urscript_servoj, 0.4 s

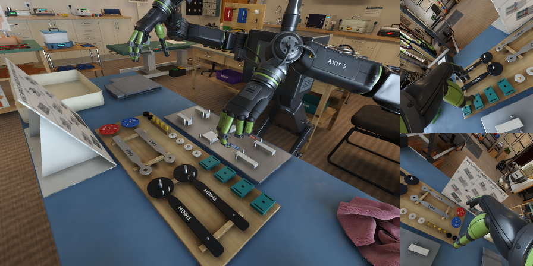R joints 101 36 -67 89 -112 96 -133, 564 -173 287, 0 0 -100, 100 0 0, 96, tips 15 -12 123, 23 106 124, 6 106 125, -10 40 66, -21 39 60. L joints 92 48 -78 100 64 -79 52, 566 211 166, 1 0 -100, -100 0 -1, 43, tips 15 -17 124, 23 -75 126, 6 -75 125, -10 -40 66, -21 -39 60. Torso joints 322. Base. Camera 905 456 440, -57 -62 -55, -76 65 4
servoj([1.7541, 0.6245, -1.1627, 1.5449, -1.9470, 1.6776, -2.3186]) # right
rq_move(0) # right
set_thumb([0.015, -0.012, 0.123]) # right
set_index([0.023, 0.106, 0.124]) # right
set_middle([0.006, 0.106, 0.125]) # right
set_ring([-0.010, 0.040, 0.066]) # right
set_little([-0.021, 0.039, 0.060]) # right
servoj([1.6133, 0.8306, -1.3654, 1.7367, 1.1233, -1.3849, 0.9046]) # left
rq_move(141) # left
set_thumb([0.015, -0.017, 0.124]) # left
set_index([0.023, -0.075, 0.126]) # left
set_middle([0.006, -0.075, 0.125]) # left
set_ring([-0.010, -0.040, 0.066]) # left
set_little([-0.021, -0.039, 0.060]) # left
set_torso([0.322])
set_base([0.000, 0.000, 0.0000])

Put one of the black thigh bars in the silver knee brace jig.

servoj([1.7529, 0.6256, -1.1626, 1.5471, -1.9471, 1.6771, -2.3175]) # right
set_middle([0.005, 0.106, 0.125]) # right
set_ring([-0.010, 0.041, 0.066]) # right
set_little([-0.020, 0.038, 0.060]) # right
servoj([1.4960, 0.6859, -1.4184, 1.5060, 1.0018, -1.2136, 0.8898]) # left
rq_move(171) # left
set_thumb([0.015, -0.022, 0.124]) # left
set_index([0.023, -0.071, 0.125]) # left
set_middle([0.006, -0.072, 0.125]) # left
set_ring([-0.010, -0.041, 0.066]) # left
set_little([-0.021, -0.039, 0.059]) # left
set_base([0.000, 0.000, -0.0002])
